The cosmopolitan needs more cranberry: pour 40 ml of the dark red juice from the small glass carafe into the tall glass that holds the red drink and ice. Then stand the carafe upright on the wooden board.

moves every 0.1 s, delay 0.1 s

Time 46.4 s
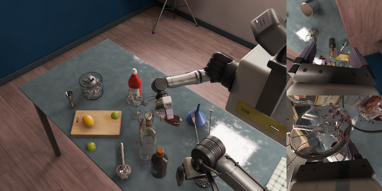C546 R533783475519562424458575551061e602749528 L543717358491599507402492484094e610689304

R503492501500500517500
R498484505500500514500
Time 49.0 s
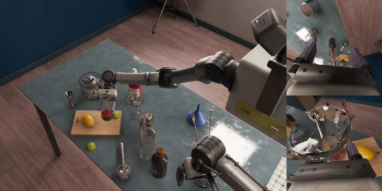C546 R451784489492546412400501509061e535749516 L543717358491599507402492484094e610688304

R495530502
R498522501
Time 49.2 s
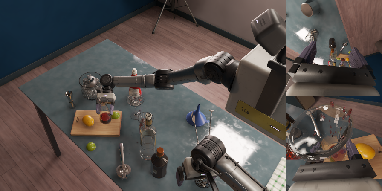C546 R449791490492547412400501509061e529748512 L543717358491599507402492484094e610688304

R499514500
R500507500
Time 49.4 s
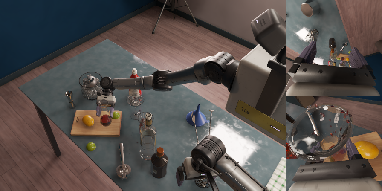C546 R448795490492547412400501509061e527747510 L544717358491599507402492484094e610688304

hold
hold
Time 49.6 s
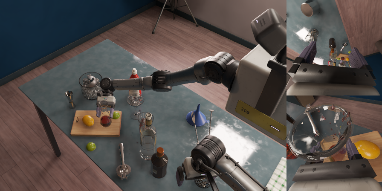C546 R448796490492547412400501509061e526747509 L543717358491599507402492484094e610688304

hold
hold
